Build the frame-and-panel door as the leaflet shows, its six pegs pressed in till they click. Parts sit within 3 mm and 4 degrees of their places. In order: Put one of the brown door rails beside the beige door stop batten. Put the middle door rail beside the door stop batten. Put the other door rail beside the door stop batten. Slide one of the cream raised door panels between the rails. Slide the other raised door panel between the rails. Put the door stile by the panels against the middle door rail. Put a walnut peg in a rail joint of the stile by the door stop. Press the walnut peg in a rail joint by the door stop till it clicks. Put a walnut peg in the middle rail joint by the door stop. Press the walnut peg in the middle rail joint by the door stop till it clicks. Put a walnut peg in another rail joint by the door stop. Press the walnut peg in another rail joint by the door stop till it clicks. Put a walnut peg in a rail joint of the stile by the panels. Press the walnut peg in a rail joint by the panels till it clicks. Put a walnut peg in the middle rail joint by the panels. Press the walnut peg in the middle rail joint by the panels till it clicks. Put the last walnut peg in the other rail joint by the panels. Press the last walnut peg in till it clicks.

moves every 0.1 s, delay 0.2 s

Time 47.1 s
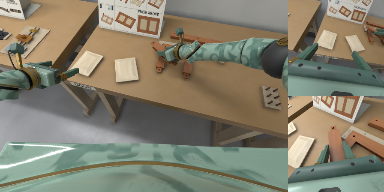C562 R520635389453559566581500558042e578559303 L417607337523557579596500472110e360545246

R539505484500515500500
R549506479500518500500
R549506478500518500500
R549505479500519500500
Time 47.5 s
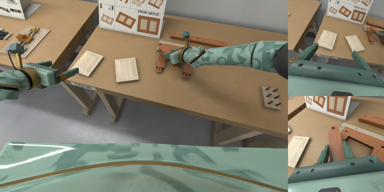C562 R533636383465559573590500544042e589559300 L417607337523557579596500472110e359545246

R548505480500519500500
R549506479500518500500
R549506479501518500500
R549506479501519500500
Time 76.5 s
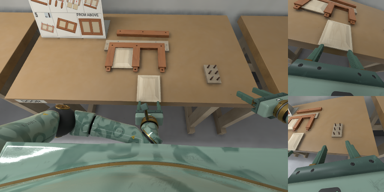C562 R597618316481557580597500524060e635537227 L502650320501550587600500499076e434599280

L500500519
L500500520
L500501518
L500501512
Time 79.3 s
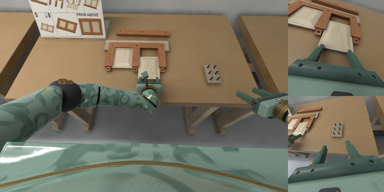C562 R597618317481557580597500524060e635537227 L502650357501550586600500499076e441586294

L500500526
L500500521
L501500516
L500500512
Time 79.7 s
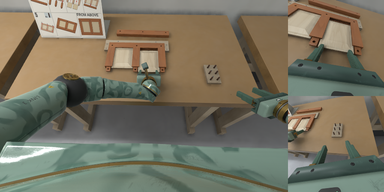C562 R597618316481557580597500524060e635537227 L502650367501550586600500499076e445583296

L500499510
hold
hold
hold
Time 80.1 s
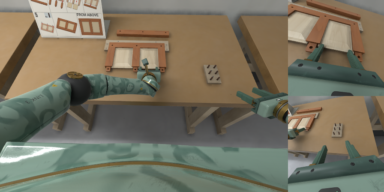C562 R597618316481557580597500524060e635537227 L502650371501550586600500499076e448582296

hold
R481505512500502500488 L499493495
R462510524500504500500 L499483491e486493507
R452514530499504500500 L498472493
R453513530499504500500 L495466497
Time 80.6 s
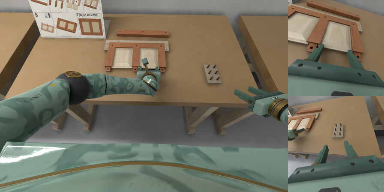C562 R590620321483557580598500521048e635541236 L502646370501550586600500499076e445581298

R453512528500504500500 L488467494500501500500
R454512528500505499500 L478474489500502500500
R453512529500505499500e472527555 L465482484499502500500
R453512529499504500500e468523552 L455486480499503500500
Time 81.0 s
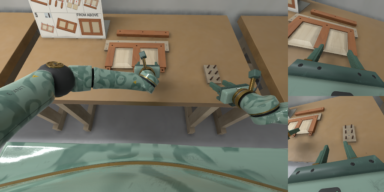C562 R571625334488557581599500515048e629553259 L497634367503551586600500497076e432576301

R454512529500504500500 L449490478499504500500
R454512529500504500500 L448492476499504500500e443485490
R454512528500505500500 L449493476499503501500e446483486
R454512528500505500500 L449492476499503501500e448482481
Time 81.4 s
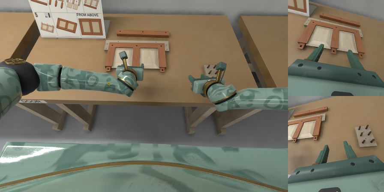C562 R551631346493558581600500509048e614563279 L478629358507552585600500492076e409571298

R454512528500504500500 L448493476499504500500e448480476
R455512528500504500500 L448493475499504500500
R458511526499504500500 L448493476499504500500
R464509523499504500500 L448492476498504500500
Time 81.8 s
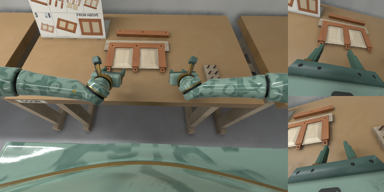C562 R532636358498558581600500503048e594571291 L457626348511553584599500487076e388564289

R477505515 L449492476498503501500
R489503507 L449492475499503501500
R498501502 L450492476499504500500
L449492476499504500500
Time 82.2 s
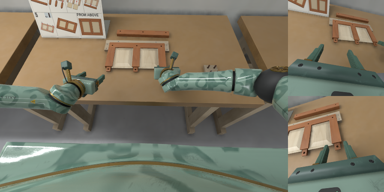C562 R521639365501559581600500499048e581575295 L436623338515555582598500482076e371554272

R500499500 L449493476499504500500
L449493476499504500500
L449493476499504500500
L452493478499503501500
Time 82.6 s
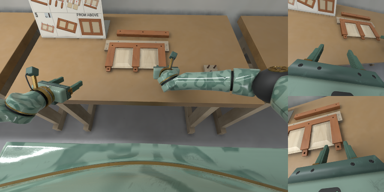C562 R521639365501559581600500499048e581575296 L414620327520556580597500476076e360544248

L465495483499502501500
L480497490499502500500
L492499497e501499489
L497499500
